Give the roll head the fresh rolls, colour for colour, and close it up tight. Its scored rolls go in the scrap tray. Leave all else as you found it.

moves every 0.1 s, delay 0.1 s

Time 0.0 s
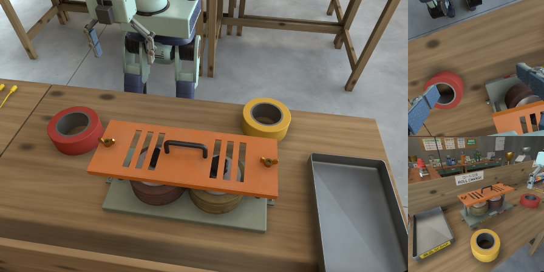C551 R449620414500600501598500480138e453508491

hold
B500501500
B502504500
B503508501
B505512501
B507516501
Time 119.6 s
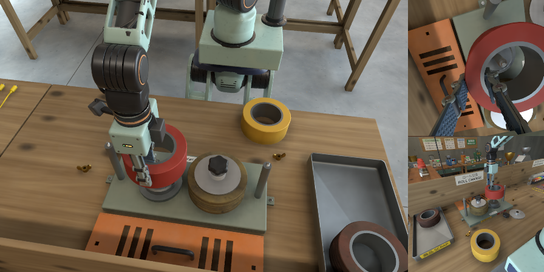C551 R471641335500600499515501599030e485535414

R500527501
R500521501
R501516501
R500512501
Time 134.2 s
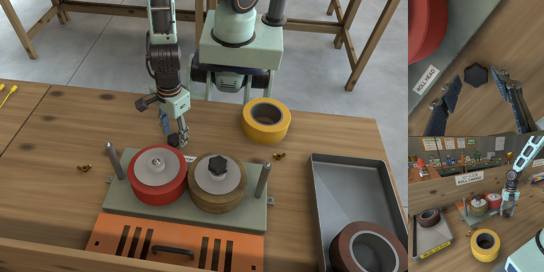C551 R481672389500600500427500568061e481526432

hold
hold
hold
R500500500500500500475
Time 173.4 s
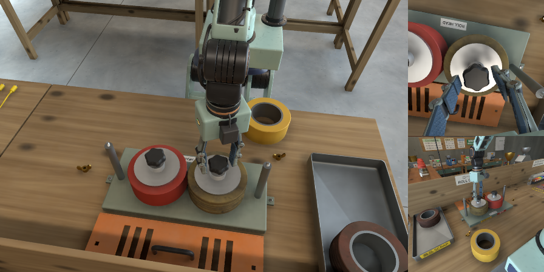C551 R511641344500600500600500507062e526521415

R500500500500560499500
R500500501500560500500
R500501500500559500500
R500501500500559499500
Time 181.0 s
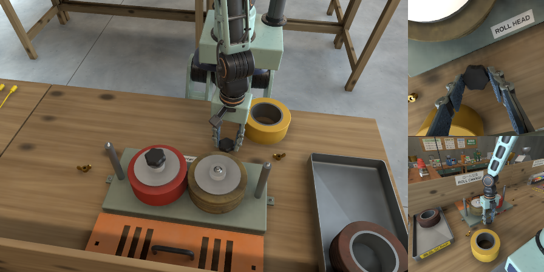C551 R520671381500600500404500529047e510522417

R500508500
R500505499
R499502500500500500515
hold
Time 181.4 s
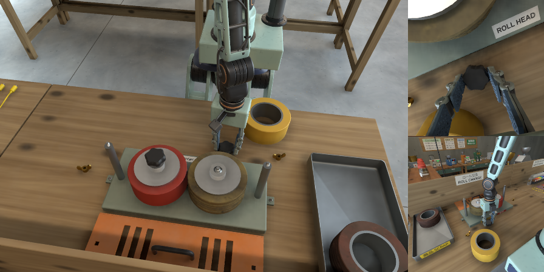C551 R520674381500600500404500529047e511523415

R500501500
hold
hold
hold
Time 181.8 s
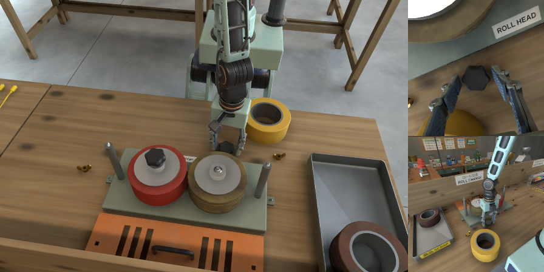C551 R520674381500600500404500529062e511523414

R500486500
R500471499500502500500
R498457495500510500500
R497450488500520500491
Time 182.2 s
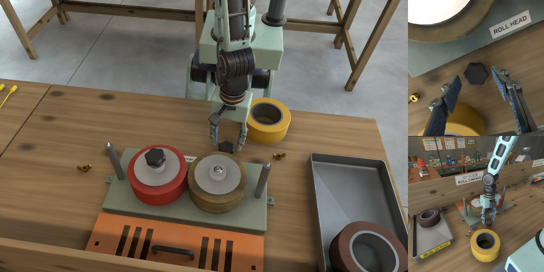C551 R520663380500600500406500535062e510517424

R494449475500531499500
R492455464500537499500
R489463454501540499500
R488471449501540499500
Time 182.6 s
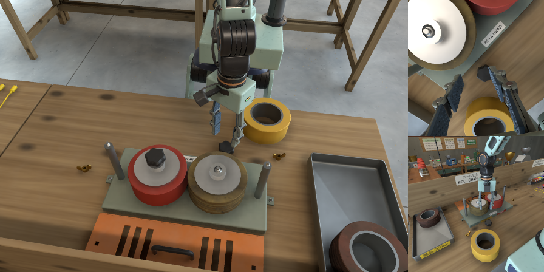C551 R516644366500600500435500576053e513514431

R488479451500535500500
R490485456500528500500
R492489466499518500500
R494493476499510500500
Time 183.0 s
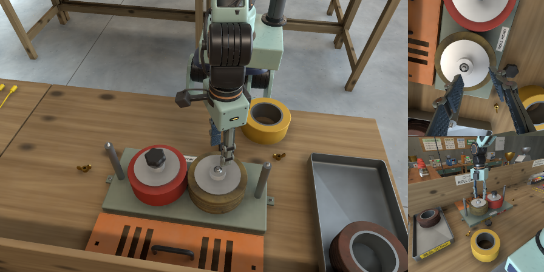C551 R511636347500600500472500596053e512519421

R497496488499505500500
R499499495
hold
hold
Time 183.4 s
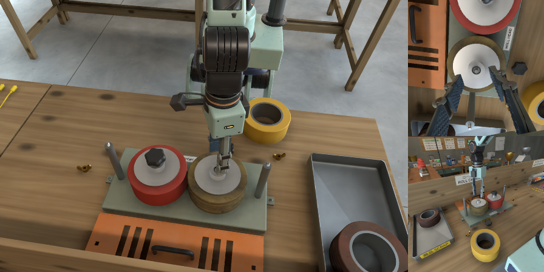C551 R511636344500600500476500597053e512520420

R500508500
R501517500
R501523501
R501524500
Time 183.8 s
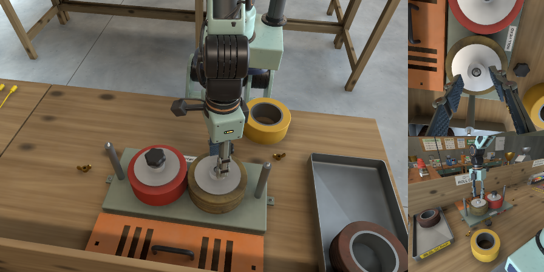C551 R511642344500600500476500597053e511521417

R501520500
R500514500
R500506500
hold
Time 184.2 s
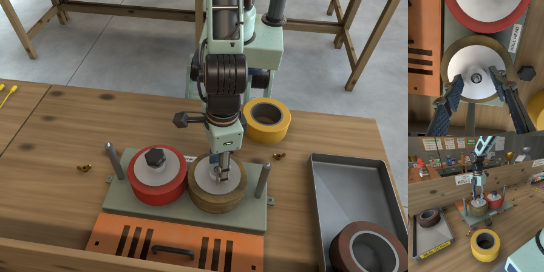C551 R511648344500600500476500597053e511524414

hold
R500500500500500501472
hold
hold
hold
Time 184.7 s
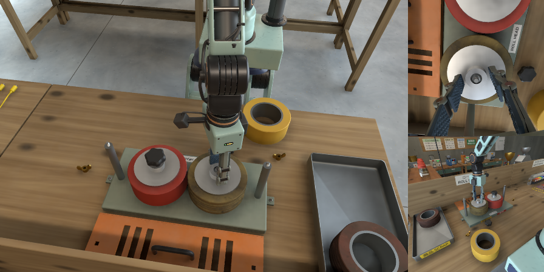C551 R511648344499600500476500597042e511524414

hold
hold
hold
hold
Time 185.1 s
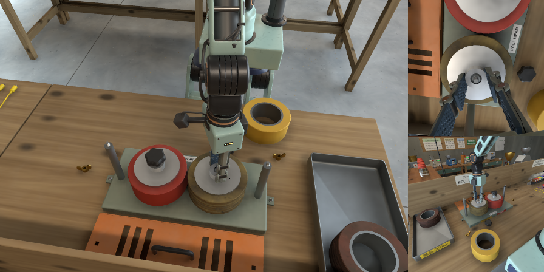C551 R511648344499600500476500597036e511524414

R500489500
R500477500
R500466502
R499463504
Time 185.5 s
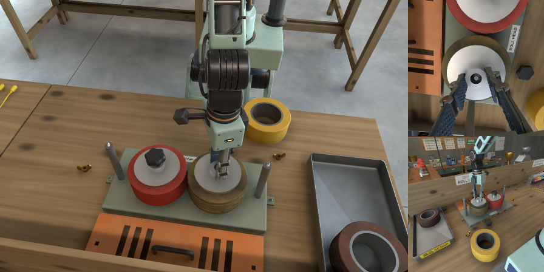C551 R511642344499600500476500597036e512521418

R497472510
R494486519
R490502532
R487514543
